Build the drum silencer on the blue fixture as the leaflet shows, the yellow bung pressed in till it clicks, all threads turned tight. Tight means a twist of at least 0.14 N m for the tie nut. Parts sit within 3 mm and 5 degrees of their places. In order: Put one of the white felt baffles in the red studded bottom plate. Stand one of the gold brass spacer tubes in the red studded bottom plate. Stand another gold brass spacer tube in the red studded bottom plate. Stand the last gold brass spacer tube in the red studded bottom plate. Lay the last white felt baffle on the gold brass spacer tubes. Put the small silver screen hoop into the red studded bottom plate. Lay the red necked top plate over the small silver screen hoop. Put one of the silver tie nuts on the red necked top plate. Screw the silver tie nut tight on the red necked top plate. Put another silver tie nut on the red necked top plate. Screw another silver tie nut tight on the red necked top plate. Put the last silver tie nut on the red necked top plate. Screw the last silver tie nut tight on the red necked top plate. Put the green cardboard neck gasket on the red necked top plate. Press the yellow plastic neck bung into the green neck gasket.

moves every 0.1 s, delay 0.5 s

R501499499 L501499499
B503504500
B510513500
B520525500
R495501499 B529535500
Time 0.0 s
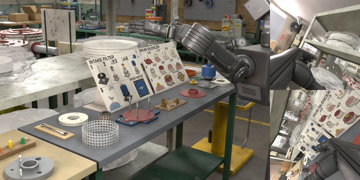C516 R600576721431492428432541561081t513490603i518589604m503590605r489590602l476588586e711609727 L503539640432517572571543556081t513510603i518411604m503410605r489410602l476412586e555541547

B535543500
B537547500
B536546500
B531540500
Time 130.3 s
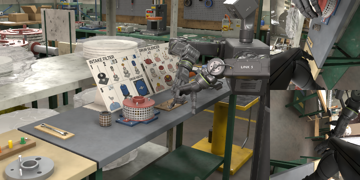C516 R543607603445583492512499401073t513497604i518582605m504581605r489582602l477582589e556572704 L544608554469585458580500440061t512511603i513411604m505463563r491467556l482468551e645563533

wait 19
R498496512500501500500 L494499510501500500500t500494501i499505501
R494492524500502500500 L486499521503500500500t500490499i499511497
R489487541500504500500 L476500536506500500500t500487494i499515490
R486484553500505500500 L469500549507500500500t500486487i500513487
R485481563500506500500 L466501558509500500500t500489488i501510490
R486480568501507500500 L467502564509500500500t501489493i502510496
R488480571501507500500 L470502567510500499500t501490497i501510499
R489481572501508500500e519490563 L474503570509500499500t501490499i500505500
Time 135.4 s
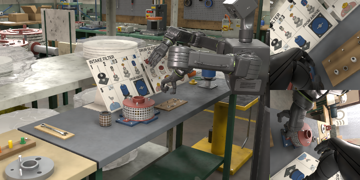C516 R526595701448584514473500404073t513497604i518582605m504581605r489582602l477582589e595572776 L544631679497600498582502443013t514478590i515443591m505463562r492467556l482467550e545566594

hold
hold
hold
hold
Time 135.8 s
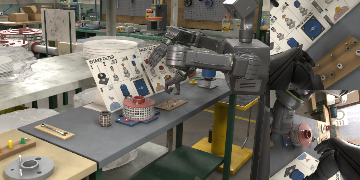C516 R526595701448584514473500404073t513497604i518582605m504581605r489582602l477582589e595572776 L549634685500600500583500444013t514478590i515443591m505463562r492467556l482467550e544567603

R501499498 L500500498
R501500497
hold
L501500498
R501499498
hold
L501499499
hold
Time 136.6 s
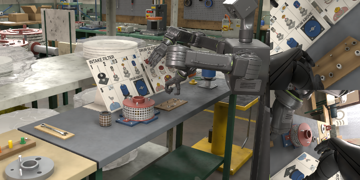C516 R526595700448584514473500404073t513497604i518582605m504581605r489582602l477582589e595572776 L549634686500600500582500443013t514478590i515443591m505463562r492467556l482467550e544567604

L501499499500502500500
L500500499500505500500
L500502499500509500500
L500503499500514500500
L500504498501518500500
L499505498501520500500
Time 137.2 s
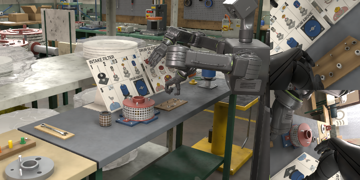C516 R526595700448584514473500404073t513497604i518582605m504581605r489582602l477582589e594572776 L549634685500600500582500443013t514478590i515443591m505463562r492467556l482467550e544567603

L499505498501521500500e501498485
L499505499500520501500
L499504499500518501500
L500503499500515500500
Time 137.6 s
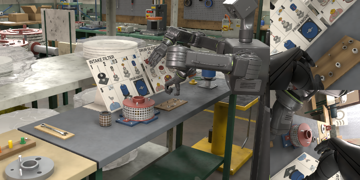C516 R526595700448584514473500404073t513497604i518582605m504581605r489582602l477582589e594572776 L549635685500600500576499436013t514478590i515443591m505463562r492467556l482467550e544568602

L500502499501510500500
L500501499501506500500
L501500499
hold
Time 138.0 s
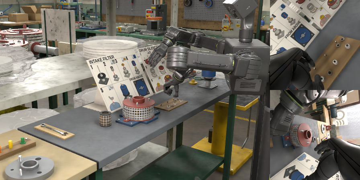C516 R526595700448584514473500404073t513497604i518582605m504581605r489582602l477582589e594572776 L548637685500600500561500421013t514478590i515443591m505463562r492467556l482467550e545567598

hold
hold
hold
L501502500500496500500
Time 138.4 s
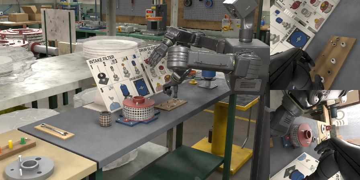C516 R526595700448584514473500404073t513497604i518582605m504581605r489582602l477582589e594572776 L548638685500600500552500414013t514478590i515443591m505463562r492467556l482467550e545567596

L502505501500492500500
L503508502500486500500
L504511503500482500500
L504513504500478500500
L505513504500478500500e498517521
L504512504500480500500e499513522
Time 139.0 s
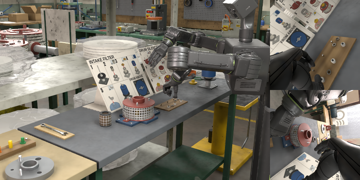C516 R526595700448584514473500404073t513497604i518582605m504581605r489582602l477582589e594572776 L548638685500600500553501415013t514478590i515443591m505463562r492467556l482467550e545567596

L504511503500483500500
L503512501500488501500
L502513500
L501514499500496501500
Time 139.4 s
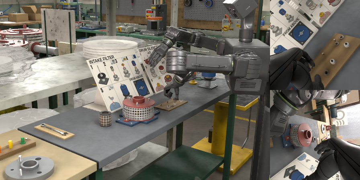C516 R526595700448584514473500404073t513497604i518582605m504581605r489582602l477582589e594572776 L549641686500600500567500426013t514478590i515443591m505463562r492467556l482467550e544572599

L501514499
L501515499
L501514499500500500500
L501510499
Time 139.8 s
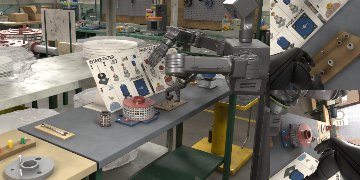C516 R526595700448584514473500404073t513497604i518582605m504581605r489582602l477582589e594572776 L550645687500600500579500439013t514478590i515443591m505463562r492467556l482467550e544576605

hold
hold
hold
Lt500498500i500502500
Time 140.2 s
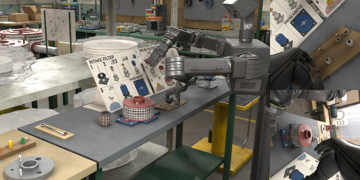C516 R526595700448584514473500404073t513497604i518582605m504581605r489582602l477582589e594572776 L550650687500600500581500441013t514478590i515443591m505463562r492467556l482467550e544579606

Lt500495500i500504500
Li500504500
Li500504500
Li500504500
Lt500499500i500504500
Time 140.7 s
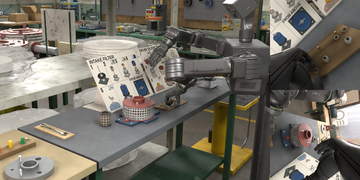C516 R526595700448584514473500404073t513497604i518582605m504581605r489582602l477582589e594572776 L550652687500600500580500441013t514478590i515443591m505463562r492467556l482467550e544581607

Lt500498500i500504500
Lt500501500i500500501
Lt500499499i500502499m500500499r500500499
Lt501497498i501503498m500500497r500500497l500500498
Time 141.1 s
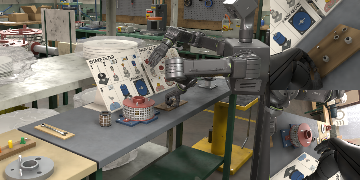C516 R526595700448584514473500404073t513497604i518582605m504581605r489582602l477582589e594572776 L550652687500600500581500441006t514474590i515448591m505463562r492467556l482467550e544581607

hold
Lt501496499i501504499m500500497l500500498
Lm500500497r500500498l500500498
Lr500500498
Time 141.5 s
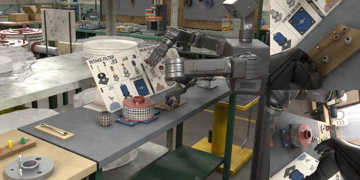C516 R526595700448584514473500404073t513497604i518582605m504581605r489582602l477582589e594572776 L550652687500600500581500441005t514474590i515450592m505463562r492467555l482467550e544581607

Li500504498m500500497r500500498l500500498
Lr500500498
hold
Lm500500498r500499499l500499498
